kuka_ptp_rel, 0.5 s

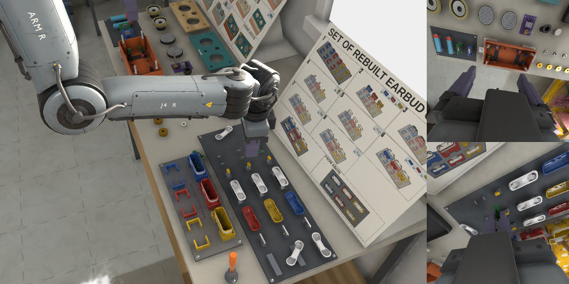R joints -3 5 -1 82 -23 -78 39, 394 -241 820, 1 0 -100, -26 -97 0, 11. L joints -33 -1 2 126 11 -93 -13, 241 270 946, 0 0 -100, 0 -100 0, 94. Torso joints 626. Base. Camera 87 -785 1552, 24 61 -75, 93 -36 0

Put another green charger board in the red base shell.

R: PTP_REL {A1 -12.23, A2 -4.53, A3 5.26, A4 12.61, A5 16.56, A6 -1.40, A7 17.71}
R: GRIP(8.4)
L: PTP_REL {A1 0.09, A2 0.01, A3 0.02, A4 -0.04, A5 0.00, A6 -0.02, A7 -0.01}
